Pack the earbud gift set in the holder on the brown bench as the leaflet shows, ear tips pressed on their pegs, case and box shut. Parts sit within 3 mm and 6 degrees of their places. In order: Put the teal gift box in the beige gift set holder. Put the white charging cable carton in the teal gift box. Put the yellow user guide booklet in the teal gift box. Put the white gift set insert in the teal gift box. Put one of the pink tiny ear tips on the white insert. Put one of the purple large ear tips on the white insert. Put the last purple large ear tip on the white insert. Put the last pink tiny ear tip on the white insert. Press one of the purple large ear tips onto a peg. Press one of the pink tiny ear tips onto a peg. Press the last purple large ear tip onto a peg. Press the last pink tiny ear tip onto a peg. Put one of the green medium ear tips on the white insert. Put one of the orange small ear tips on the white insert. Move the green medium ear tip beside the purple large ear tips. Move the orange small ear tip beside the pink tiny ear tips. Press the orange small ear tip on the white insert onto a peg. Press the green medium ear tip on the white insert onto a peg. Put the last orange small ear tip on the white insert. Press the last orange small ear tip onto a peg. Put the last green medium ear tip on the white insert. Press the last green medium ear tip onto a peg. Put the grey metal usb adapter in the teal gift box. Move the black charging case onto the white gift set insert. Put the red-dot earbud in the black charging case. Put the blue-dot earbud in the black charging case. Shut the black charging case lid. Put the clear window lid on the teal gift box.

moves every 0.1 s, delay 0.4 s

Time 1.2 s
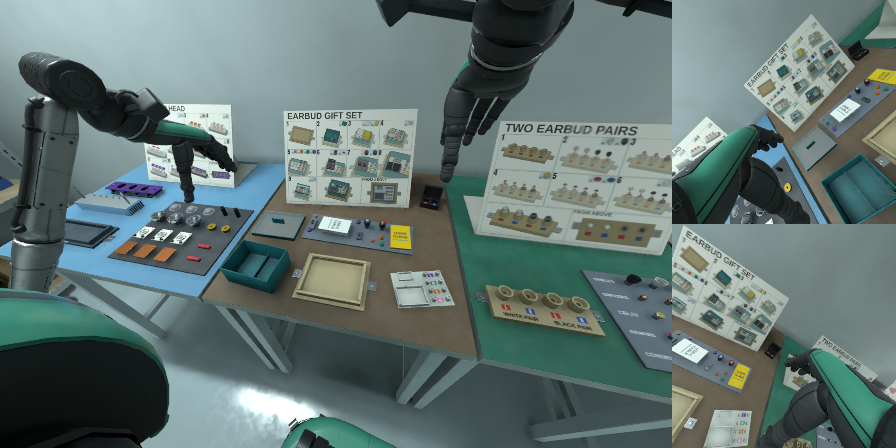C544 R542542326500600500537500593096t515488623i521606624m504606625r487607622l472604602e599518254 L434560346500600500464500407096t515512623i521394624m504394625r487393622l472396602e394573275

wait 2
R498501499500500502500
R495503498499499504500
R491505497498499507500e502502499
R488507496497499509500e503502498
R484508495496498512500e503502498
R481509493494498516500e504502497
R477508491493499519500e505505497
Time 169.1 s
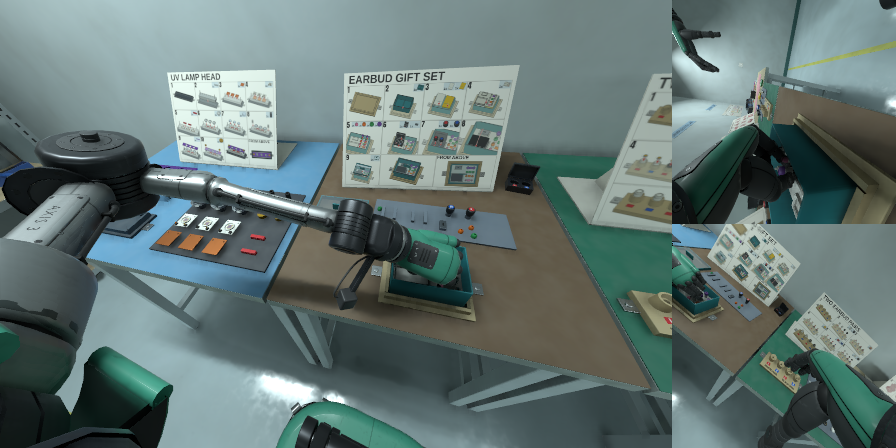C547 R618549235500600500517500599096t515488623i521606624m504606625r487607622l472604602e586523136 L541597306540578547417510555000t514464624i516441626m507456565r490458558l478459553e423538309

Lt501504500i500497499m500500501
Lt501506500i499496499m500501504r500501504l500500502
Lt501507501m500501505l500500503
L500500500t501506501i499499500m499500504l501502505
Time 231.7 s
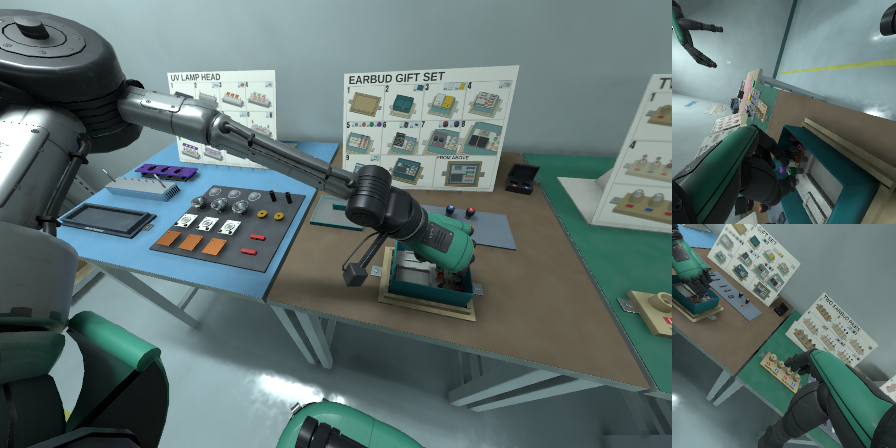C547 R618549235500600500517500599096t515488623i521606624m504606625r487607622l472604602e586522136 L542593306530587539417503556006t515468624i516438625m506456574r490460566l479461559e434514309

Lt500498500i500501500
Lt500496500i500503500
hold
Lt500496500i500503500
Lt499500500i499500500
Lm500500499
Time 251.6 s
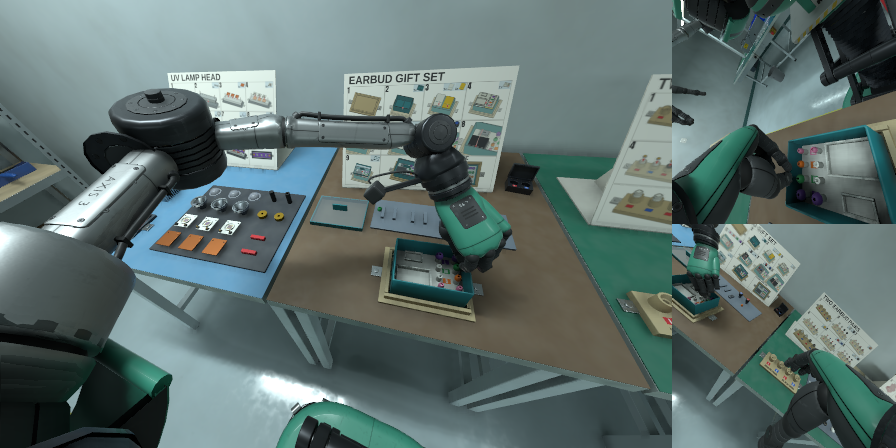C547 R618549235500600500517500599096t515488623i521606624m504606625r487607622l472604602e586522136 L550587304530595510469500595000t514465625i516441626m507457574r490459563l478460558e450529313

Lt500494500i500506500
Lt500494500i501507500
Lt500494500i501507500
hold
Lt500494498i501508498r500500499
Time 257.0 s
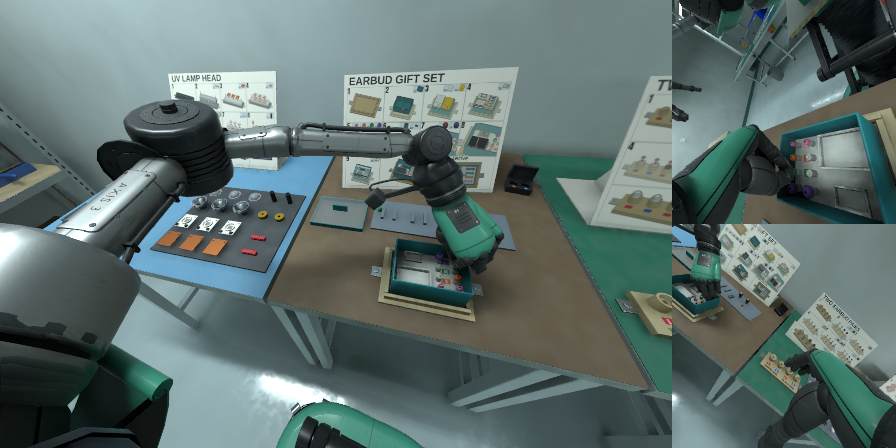C547 R618549235500600500517500599096t515488623i521606624m504606625r487607622l472604602e586522136 L550592305530595510469500595000t513459625i518454624m507457572r490460564l479461558e451533313

Lt505492498r500500499
L501504502
L501499502
L501493502e502494500
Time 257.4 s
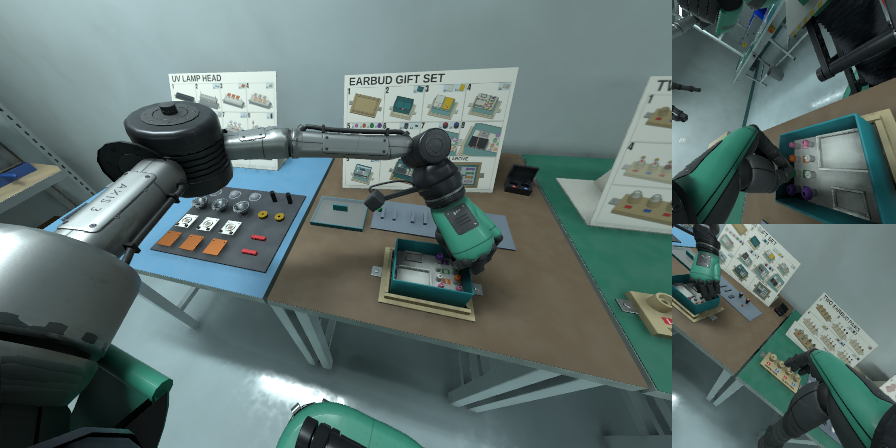C547 R618549235500600500517500599096t515488623i521606624m504606625r487607622l472604602e586522137 L550593305530595510469500595000t510457624i518454624m507456569r490459562l478460556e451533314

L501485502e501490500
L501479501t507499500i499493502m500501501r500500501l500501501e501490500
L500480500m500501503r500500503l500501502e500492500
L499484499m500500503r500501503l501501503e498492499
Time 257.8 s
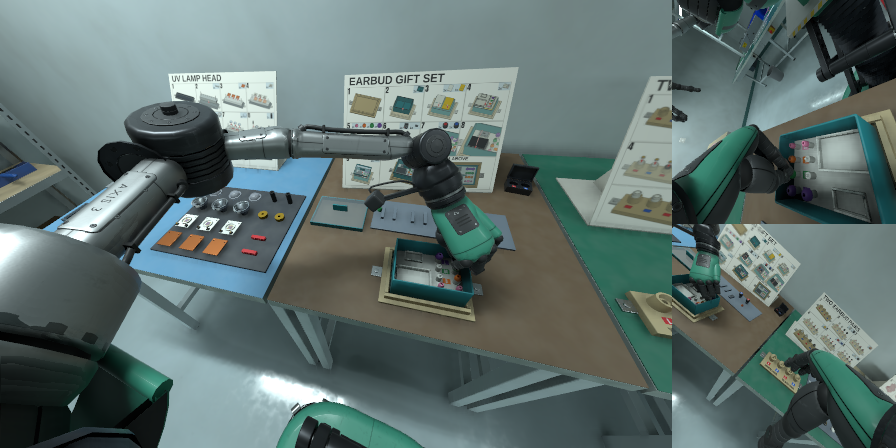C547 R618549235500600500517500599096t515488623i521606624m504606625r487607622l472604602e586522136 L550592305529595510469500595000t508457624i518456623m507456569r490459561l478460556e451532313

Lm500500503r500501503
L500497500
L500501500m500500502r500500501l500500501
hold
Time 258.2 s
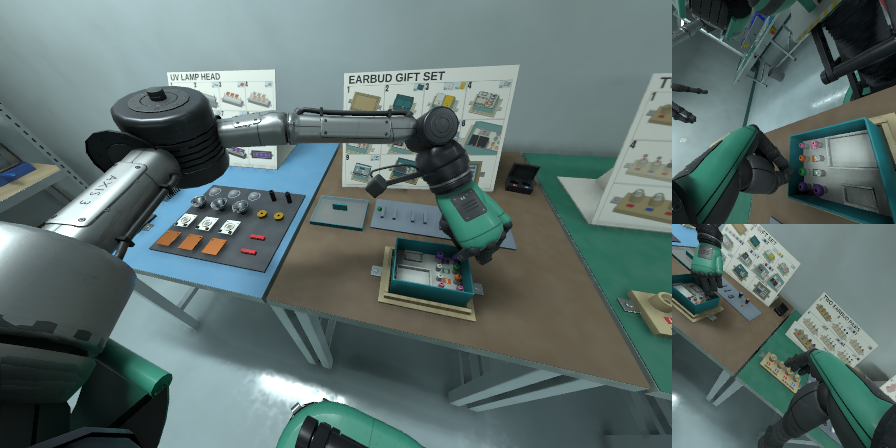C547 R618548235500600500517500599096t515488623i521606624m504606625r487607622l472604602e585522136 L550585305529595510469500595000t508458624i518454624m507457570r490459563l478461557e450529313

hold
Lt506499500
Lt505499500i500494502
Lt504505501i499487503
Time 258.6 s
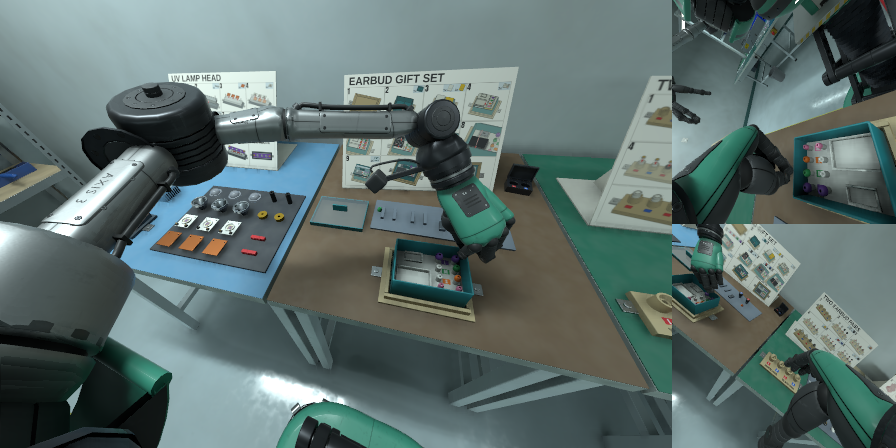C547 R618549235500600500517500599096t515488623i521606624m504606625r487607622l472604602e586522136 L550583305529595510469500595000t508459624i518454624m507457574r490460566l479461559e450528313

Lt502521503i498469505
Lt503532503i498458503
Lt504538500i499455497
Lt503535496i500472496
Li500483496
Lt501511497
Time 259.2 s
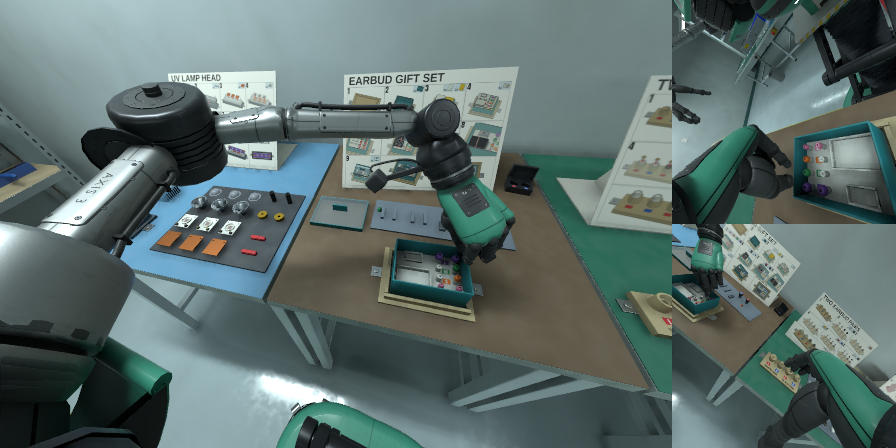C547 R618549235500600500517500599096t515488623i521606624m504606625r487607622l472604602e586522136 L550583305529595510469500595011t511471626i516434629m507457574r490460566l479461559e450528313

Li499498499
hold
hold
Li500497499
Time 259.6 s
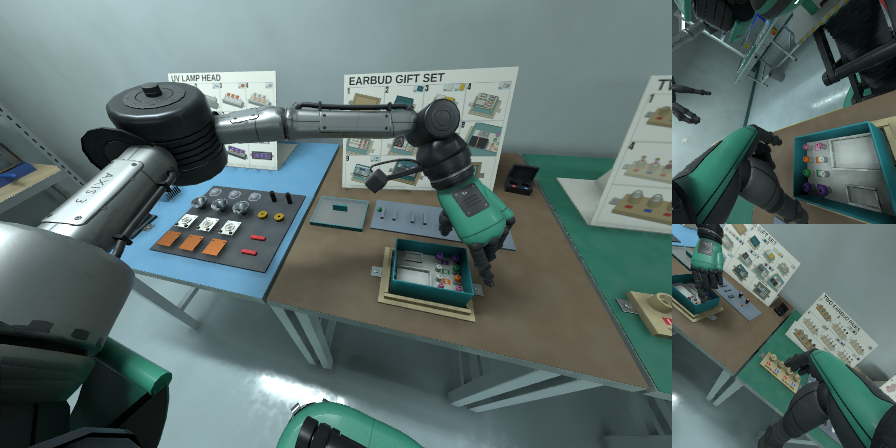C547 R618549235500600500517500599096t515488623i521606624m504606625r487607622l472604602e586522136 L550583305529595510469500595070t514511623i516396624m507456574r490460566l479461559e450528313

Lt500495501i500501500
L499500501500499500500t500489502i500507501
L498500503500496501500t500486501i500512501
L497499507499492501500t500487496i500507499
L495499509499488501500t500490492i500504498
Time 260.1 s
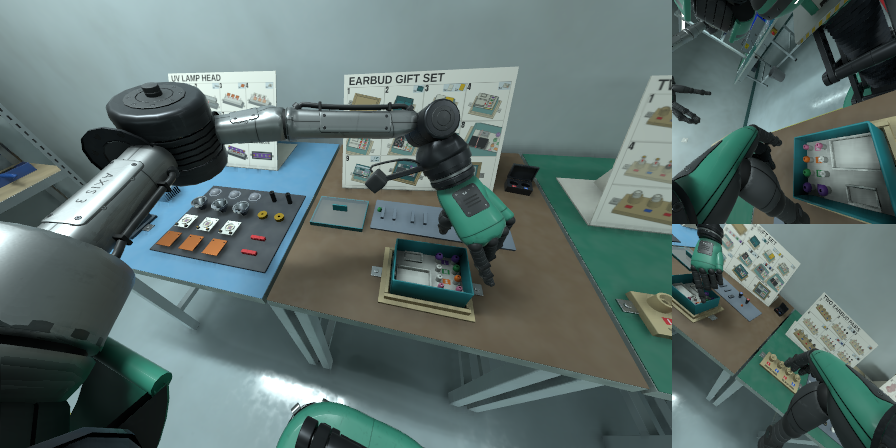C547 R618549235500600500517500599096t515488623i521606624m504606625r487607622l472604602e586522136 L550583305529595510469500595069t515511623i515398625m507456574r490460566l479461559e450528313

L493500512499485502500t501489485i500506490
L493500513499483502500t501490486i501511482
L493499514499481502500t501488490i501510484e486489498
L493499515498481502500t501489496i501509492
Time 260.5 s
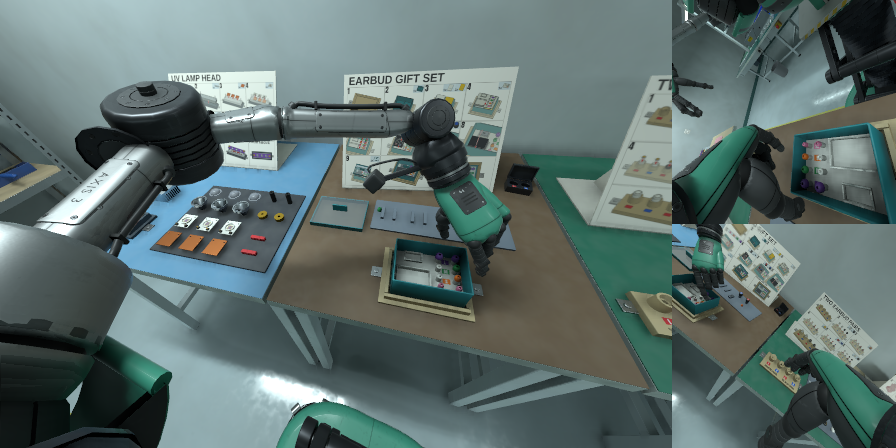C547 R618549235500600500517500599096t515488623i521606624m504606625r487607622l472604602e586522136 L549583307528595511462500592046t515495622i515410626m507456574r490460566l479461559e449528313

L493499515498481502500t501490498i501510498
L492500514498481502500t501491500i501512500
L492500515499481502500i501505500
L492499515498481502500i500505500e492488497
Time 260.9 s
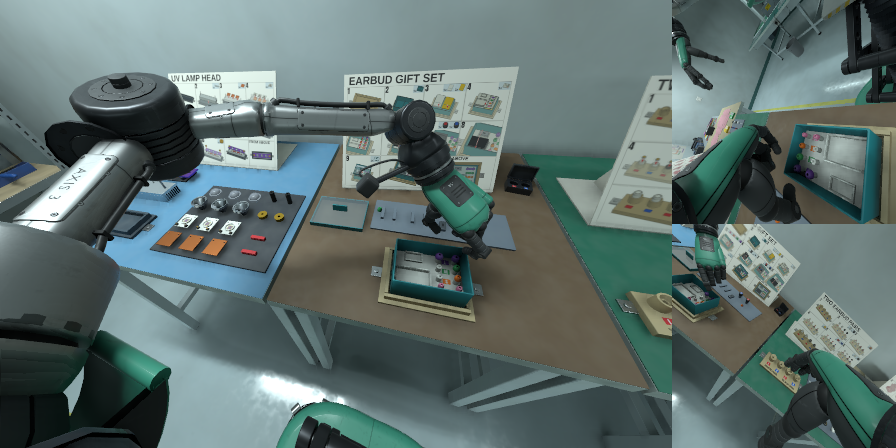C547 R618549235500600500517500599096t515488623i521606624m504606625r487607622l472604602e586522136 L546583313521596516437500578023t517479607i516424608m507456574r490460566l479461559e442524312

L493499515498481502500t499506499i500503499e492485496
L493500515498481502500t499507500i500501500
L493500515498481501500t500499500i500501500
L492500515498481501500t501497500
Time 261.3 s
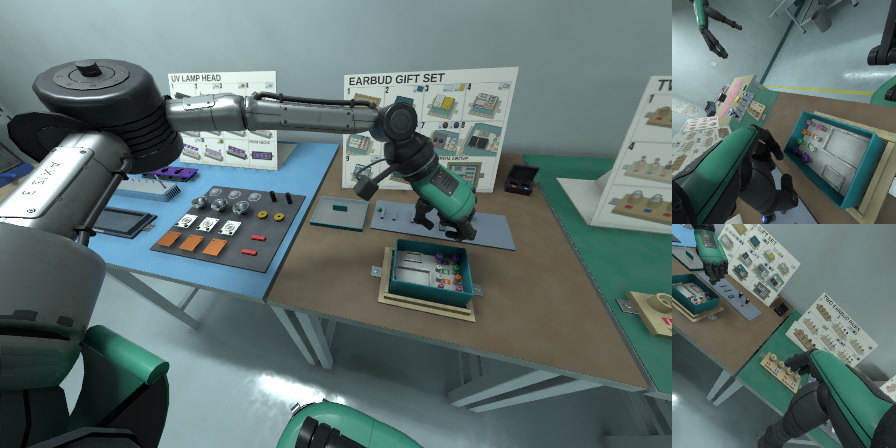C547 R618549235500600500517500599096t515488623i521606624m504606625r487607622l472604602e586522136 L543584319514597518421500561010t517470607i517434608m507457574r490460566l479461559e439522312

L492499515498481501500t501496500
L492499515498482501500t500499499i500503499e498485495
L492500515498482501500t500501500i500501500e500482494
L492500515498481501500t500499499i500501499e500483494
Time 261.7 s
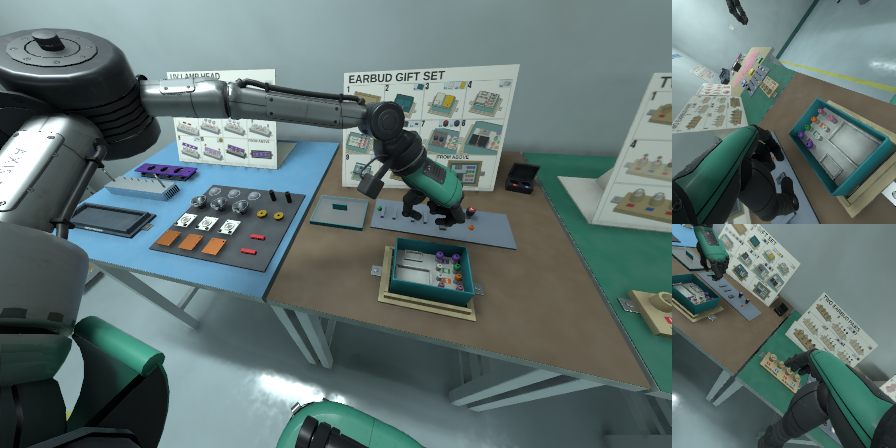C547 R618548235500600500517500599096t515488623i521606624m504606625r487607622l472604602e585522136 L539583325508598518407500537012t517473607i518436608m507457574r490460566l479461559e436516310

L492500515497481500500t500499500i500498500e499490496
L493499515498481500500t500498500i500499500e498493497
L492500516498481500500e498496498
L492499515498481500500e499498499
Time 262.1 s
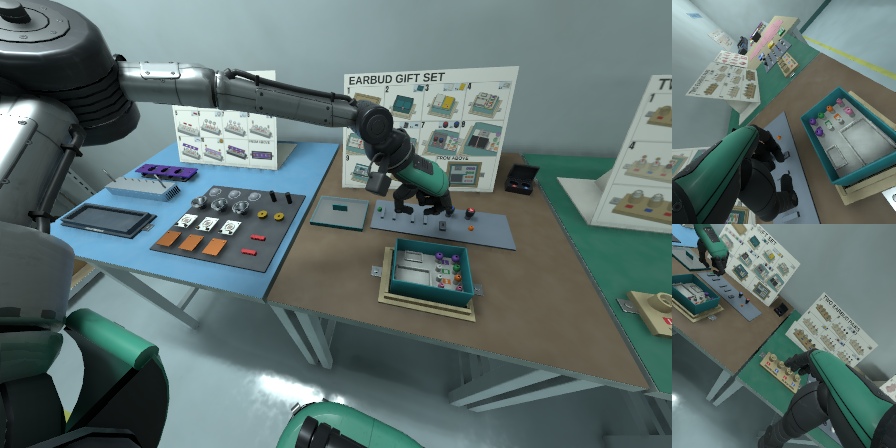C547 R618549235500600500517500599096t515488623i521606624m504606625r487607622l472604602e586522136 L535583332501599515400500508009t517471606i518438607m507457574r490460566l479461559e435509308

L492500515497481500500e497499499
L492499515498481500500e496502500
L492500516498481500500e497504501
L492500516498481499500e496505501
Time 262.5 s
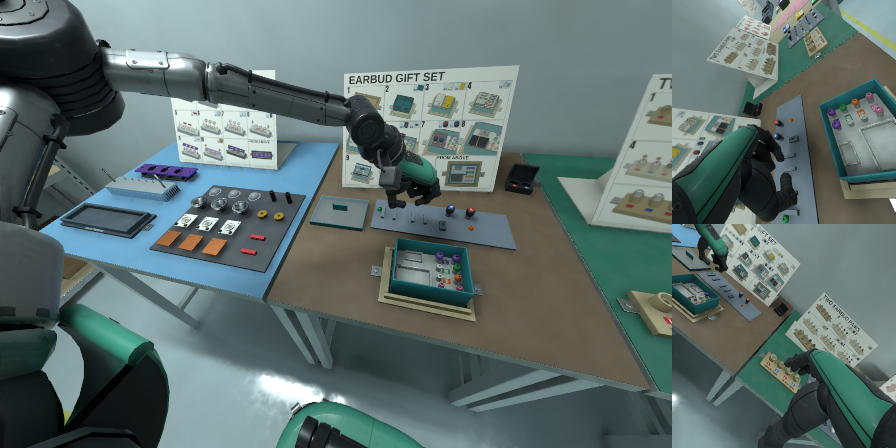C547 R618549235500600500517500599096t515488623i521606624m504606625r487607622l472604602e586522136 L532583338498599511402500481008t517470606i518437607m507456574r490460566l479461559e434507307

L492500515498481499500e498504501
L492500515498481499500e498504501
L492500515498481499500e499506502
L492500515498481499500e498504501
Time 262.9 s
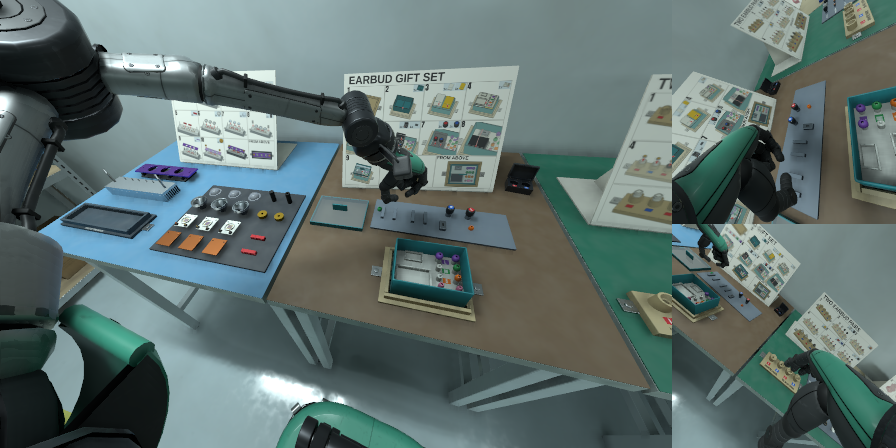C547 R618549235500600500516500599096t515488623i521606624m504606625r487607622l472604602e586522136 L529583344496600507410500456008t517470606i518437607m507456574r490460566l479461559e432509307

L492499515499481498500
L492500515499481498500
L492504515499482499500
L492510514498483499500
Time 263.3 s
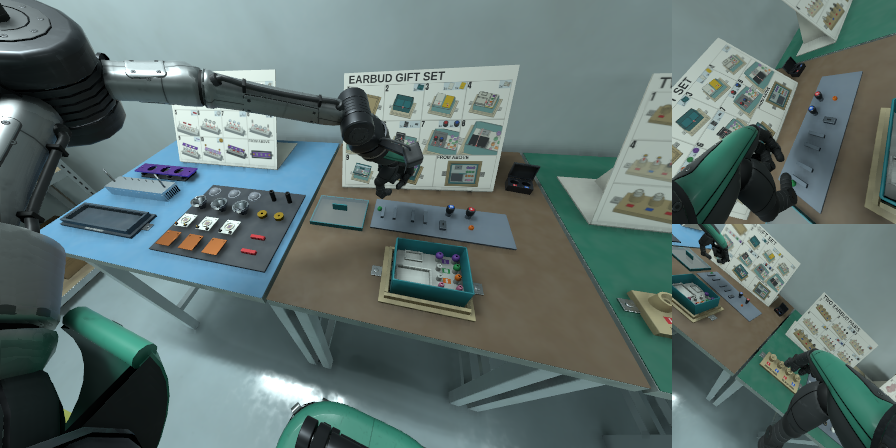C547 R618549235500600500517500599096t515488623i521606624m504606625r487607622l472604602e585522136 L526583350497600503423500436008t517470606i518437607m507456574r490460566l479461559e431510307

L494520510499487499500
L497528506500492499500
L499529502e503519506
L499523500
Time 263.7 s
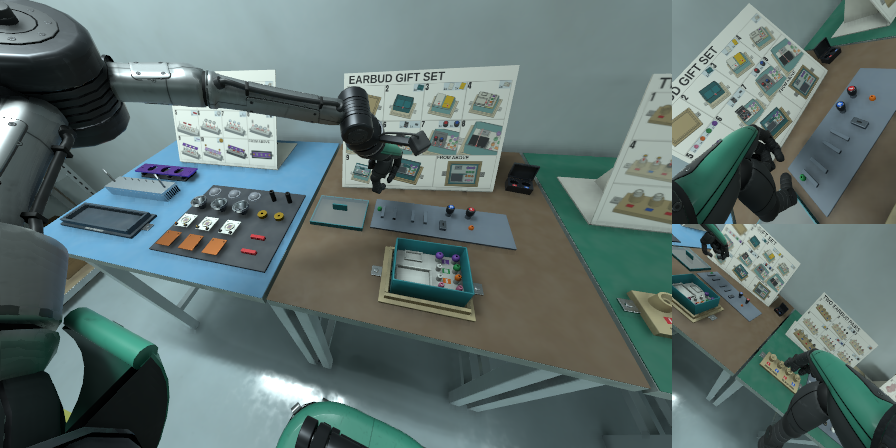C547 R618549235500600500517500599096t515488623i521606624m504606625r487607622l472604602e585522136 L522585356499600500445500416008t517470606i518437607m507456574r490460566l479461559e433511308

L499513500500500500500
hold
hold
hold
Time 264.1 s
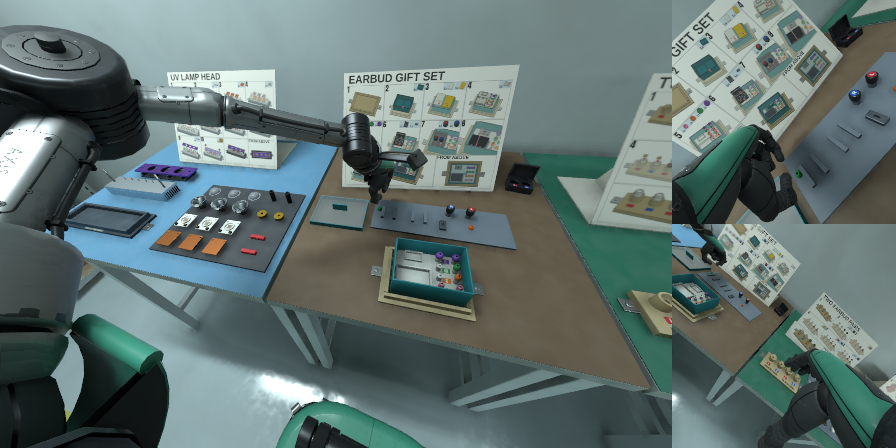C547 R618548235500600500516500599096t515488623i521606624m504606625r487607622l472604602e585522136 L521595358500600500451500413008t517470606i518437607m507456574r490460566l479461559e434518310

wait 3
L500505499500498500500
L500510499500496500500
L500515500500496500500
L500516501500497500500
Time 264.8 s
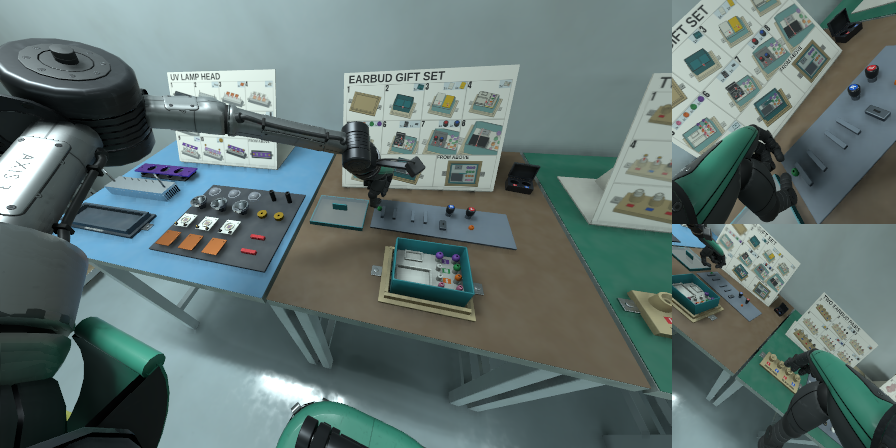C547 R618548235500600500517500599096t515488623i521606624m504606625r487607622l472604602e585522136 L521597358500600500451500413008t517470606i518437607m507456574r490460566l479461559e434518310

L499516500
L499513499
L500508499
hold
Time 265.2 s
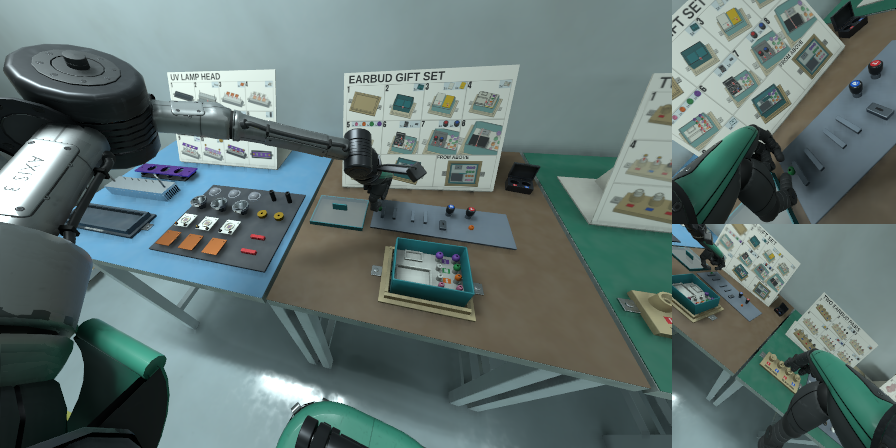C547 R618548235500600500517500599096t515488623i521606624m504606625r487607622l472604602e585522136 L522601358500600500455500411008t517470606i518437607m507456574r490460566l479461559e436521311

Li500500501
hold
hold
L500501500
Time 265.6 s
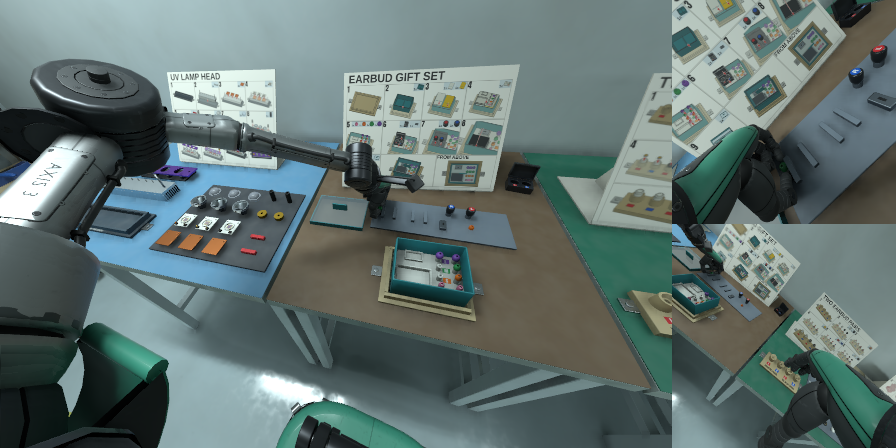C547 R618548235500600500517500599096t515488623i521606624m504606625r487607622l472604602e586522136 L521606358500600500456500410008t517470606i518437607m507457574r490460566l479461559e436523312

L500502500
hold
Li499499501
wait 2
L500501500
L499499500t500498500
Lt500495500
hold
L500500501
hold
Lt500499500
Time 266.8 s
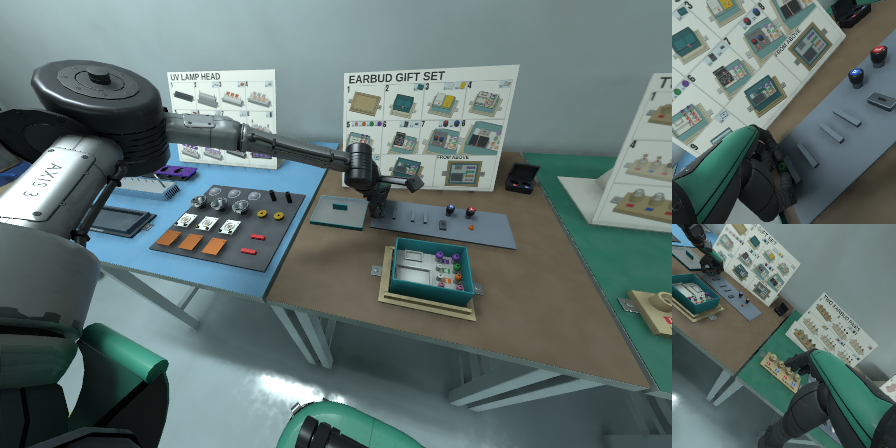C547 R618548235500600500517500599096t515488623i521606624m504606625r487607622l472604602e585522136 L521605358500600500456500410007t517468606i518437608m507457574r490460566l479461559e436523312

Lt500503500i500501499
Lt500502500i500502499m500500498r500500499l500500499
Lm500500497r500499498l500499498
hold
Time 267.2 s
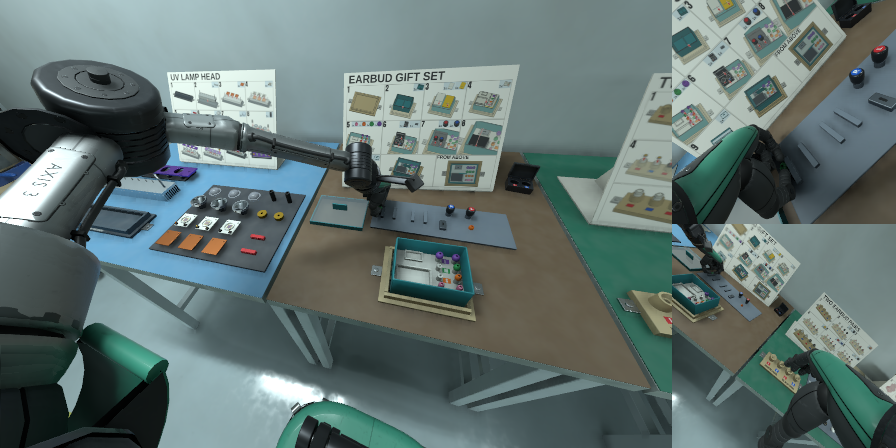C547 R618548235500600500517500599096t515488623i521606624m504606625r487607622l472604602e585522136 L521605358500600500456500410003t517464606i518437608m507457574r490460566l479461559e436523312

Li500501500m500500498r500500498
Li500501500l501500499
hold
Li500501500l500500499
hold
Lt500499500
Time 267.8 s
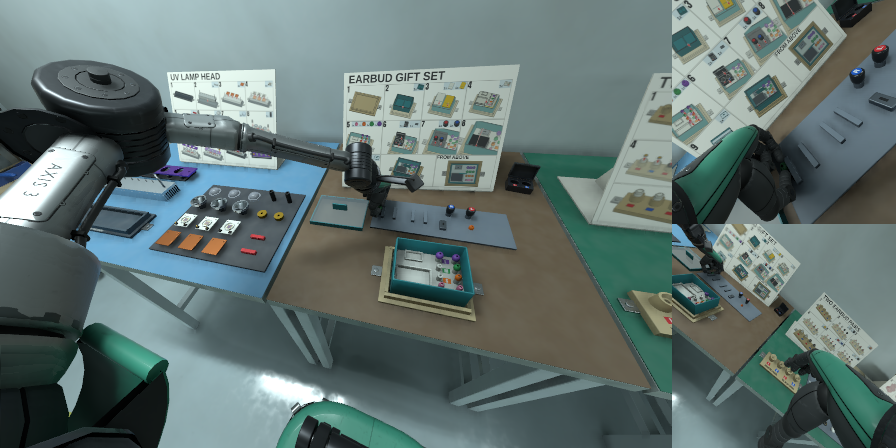C547 R618548235500600500517500599096t515488623i521606624m504606625r487607622l472604602e585522136 L521605358500600500456500410004t517466606i518439608m507456571r490460563l479460556e436523311

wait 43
L500494499
L500488499
L500478500e497487497
L500471500i500501500
L501462497501501500500
L504460491501503500500i500502500m500500504r500500503l500501503
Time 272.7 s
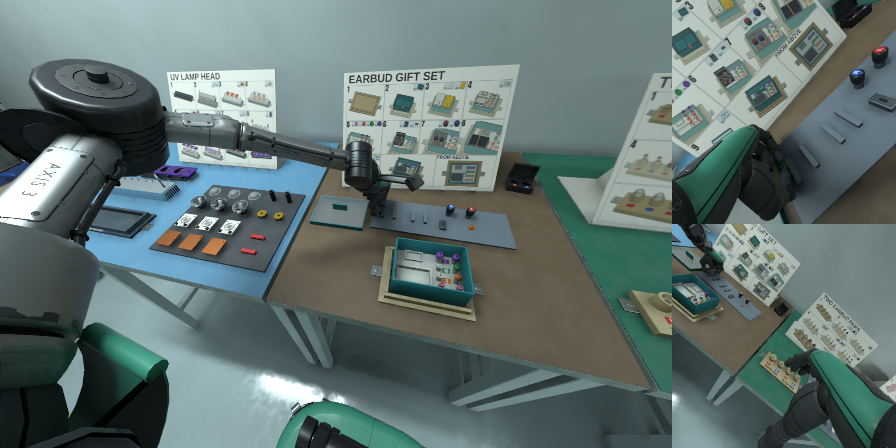C547 R618548234500600500517500599096t515488623i521606624m504606625r487607622l472604602e585522136 L521604358500600500456500410003t517465606i518439608m507456570r490460563l478460556e436522311

L510470475502507499500t500497500i501505500e494483493
L517484459503511498500
L520495449504514497500t500497500i500505500
L522498447504515497500t500498500i500505500
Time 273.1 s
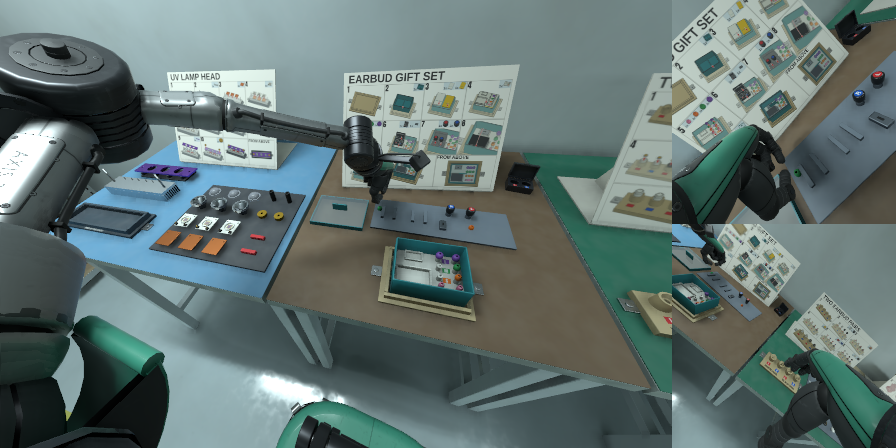C547 R618548235500600500517500599096t515488623i521606624m504606625r487607622l472604602e585522136 L522591357500600501455501411002t517465606i518440608m507457571r490460563l478460556e434517310

L521500447503515497500
L522500447503515497500t500498500e507497501
L521500448503514496500t500496500i500502500e511497501
L520500451503514496500
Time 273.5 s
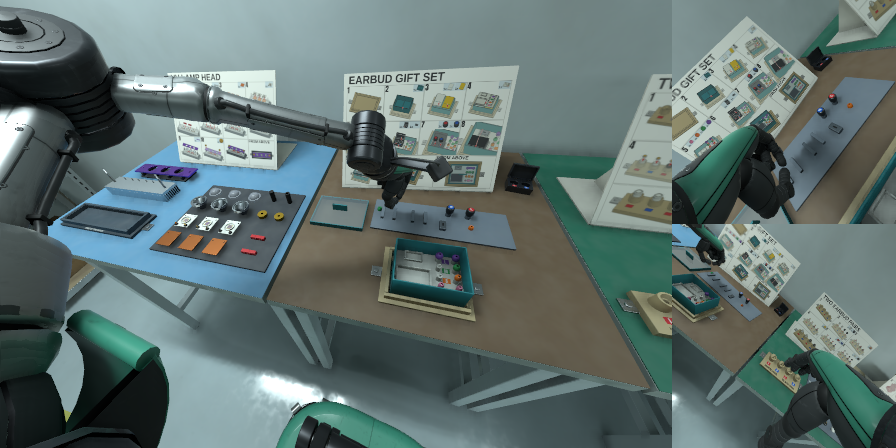C547 R618549235500600500517500599096t515488623i521606624m504606625r487607622l472604602e586522136 L530585338504600506439508421000t518462606i519446608m507457574r490460566l478461559e432513308

L516502459502512497500t500500499i500502499
L513504468501509497500t500499499i500503498m500500498r500500499l501500499
L507510481501505498500i501503498m500500497r500500498l501499498
L503513492
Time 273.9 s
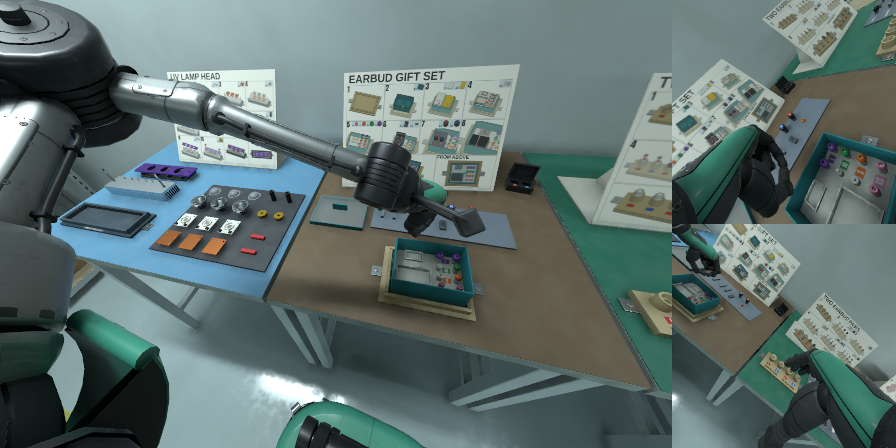C547 R618548234500600500516500599096t515488623i521606624m504606625r487607622l472604602e585522136 L539585317511599510425514435000t517460607i519448609m507457574r490460566l478461559e436511309

L500510498500501500500m500500498r500499498
Li500502499l500500499
hold
hold
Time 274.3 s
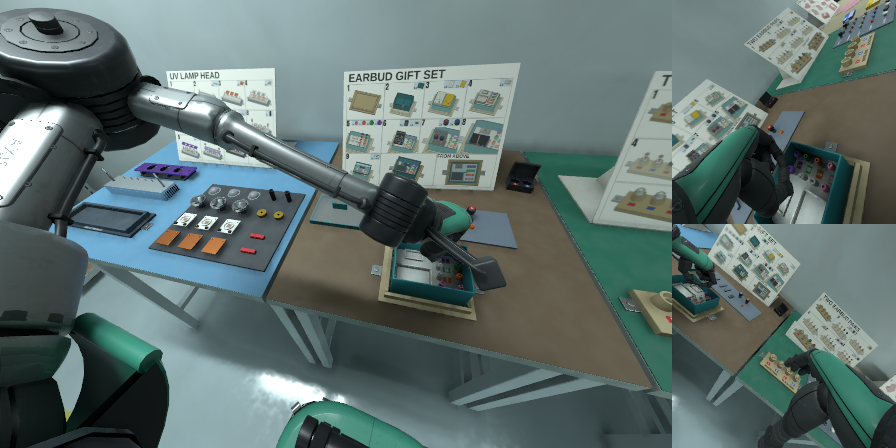C547 R618548234500600500517500599096t515488623i521606624m504606625r487607622l472604602e585522136 L542588308514598511420518442000t517460606i519449608m507457572r490460564l479460558e439514310

hold
hold
hold
L503505498
L506510496500499500500
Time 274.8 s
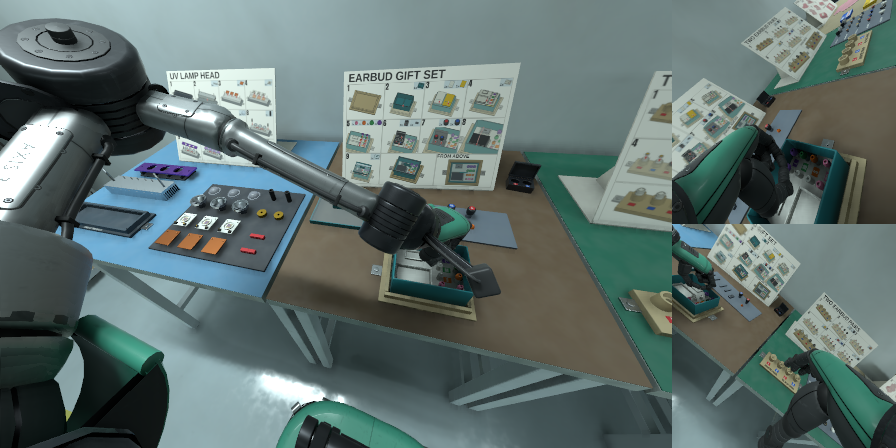C547 R618548234500600500516500599096t515488623i521606624m504606625r487607622l472604602e585522136 L542589308514598510420517443000t517460606i519449608m507457571r490459563l479460557e439515310

L505513497e511505502
L502513498
L500509500
L500508501
L500504503
L500503502
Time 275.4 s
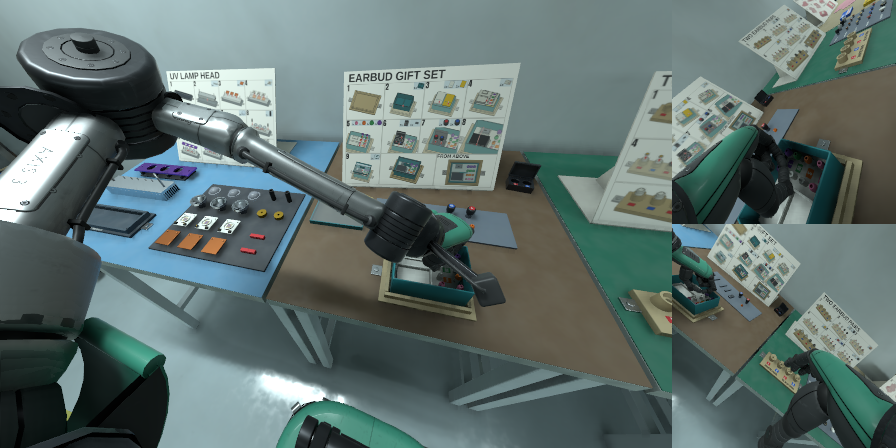C547 R618548234500600500517500599096t515488623i521606624m504606625r487607622l472604602e585522136 L544593307514599510421517442000t517460606i519449608m507457571r490459563l479460557e442517311

L500503501
hold
L500503501
hold
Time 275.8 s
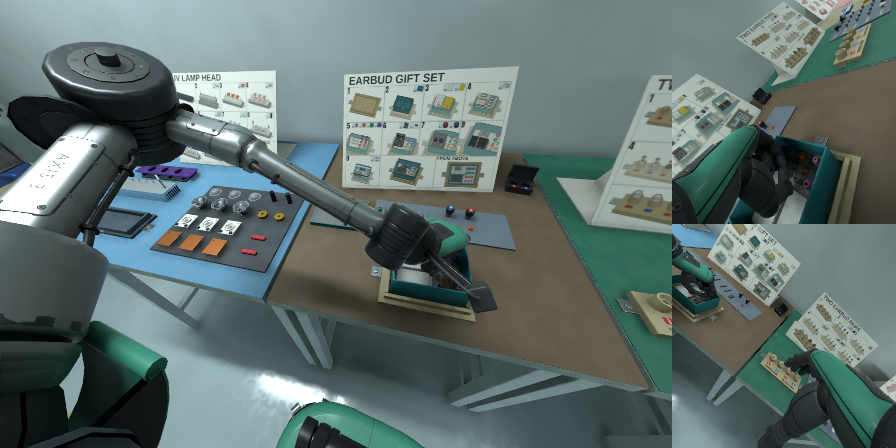C547 R618549235500600500516500599096t515488623i521606624m504606625r487607622l472604602e586522136 L544597308514598510420517442000t517460606i519449608m507457571r490459563l479460557e443520312

hold
Lt500499500i500501499
Lt500503501i499496500m499500501r500501501l500500501
L500503501t500506501i499492500m499500502r499500502l500500502
Lt500507502i499491500r500501503
Lt500508502m500500502r500500502l500500502
Lt500508503m500500502
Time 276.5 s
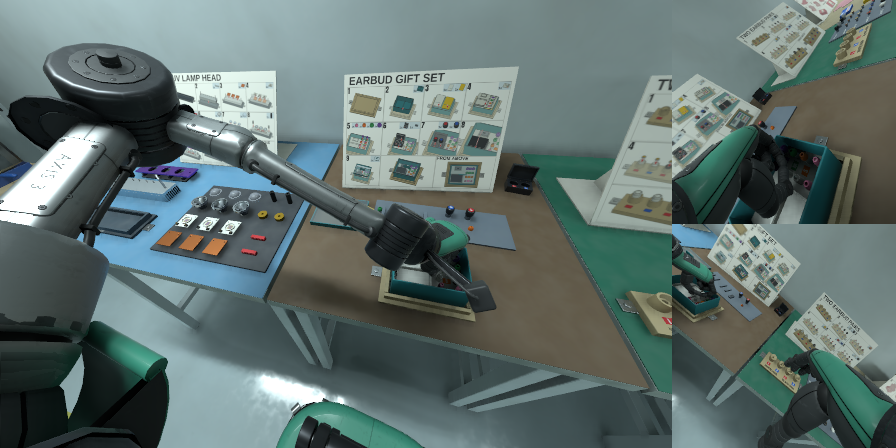C547 R618549235500600500517500599096t515488623i521606624m504606625r487607622l472604602e586522136 L544597308514598511420518442000t517460605i519448607m507457571r490459563l479460557e443520312

Lt500508503
Lt500501500
Lt500498499
hold
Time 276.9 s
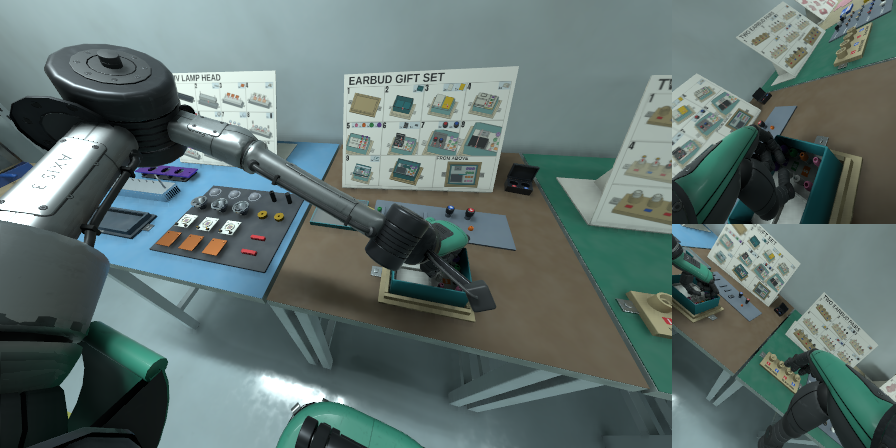C547 R618549235500600500517500599096t515488623i521606624m504606625r487607622l472604602e586522136 L544598308514598510420517442005t517468606i518439607m506457573r490460566l478460559e443520312

Lt500499500
L500498500
L500494499
L500488499
L500482500
L500477500t500501500i499499500
Re500501500 L500475500e495483495
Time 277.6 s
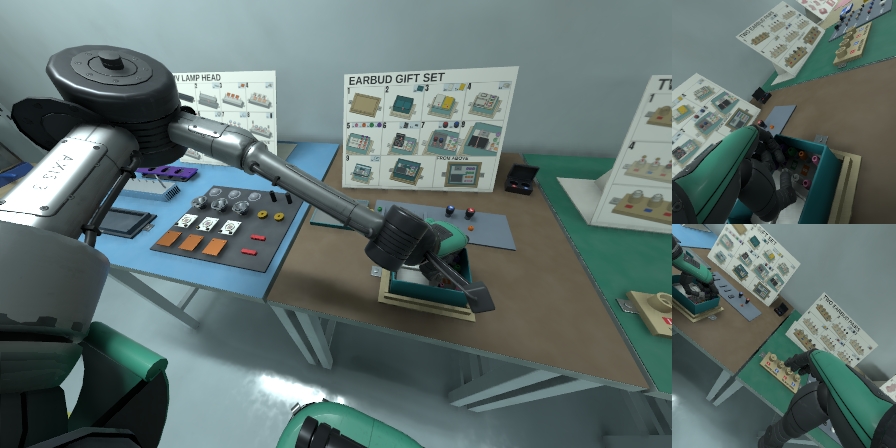C547 R618549235500600500517500599096t515488623i521606624m504606625r487607622l472604602e586522136 L544597308514598511421517442005t517468606i518439607m506457574r490460566l478460560e443520312

L500477500i500499500e496484496
L500482500e496489496
L500488500e498492497
hold
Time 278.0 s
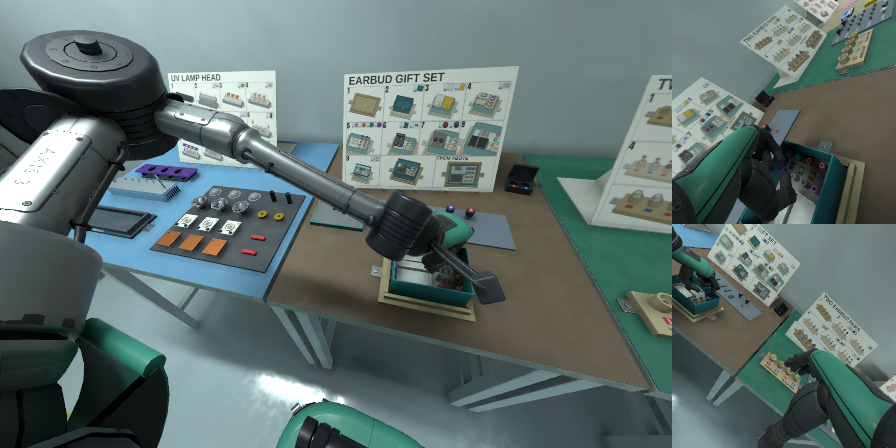C547 R618549235500600500517500599096t515488623i521606624m504606625r487607622l472604602e586522136 L544590308514598510421517442006t517468606i518438608m506457574r490460566l478460560e441515310

hold
hold
hold
B500500495
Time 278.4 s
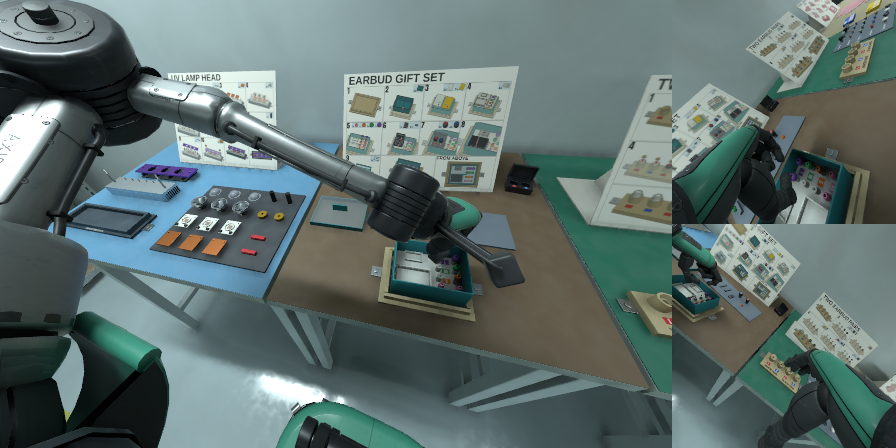C547 R618548235500600500516500599096t515488623i521606624m504606625r487607622l472604602e586522136 L544583308514598510421517442007t517469606i518438608m506457574r490460566l478460560e440511309

B500499481
B501498465
B501497456
B501497460
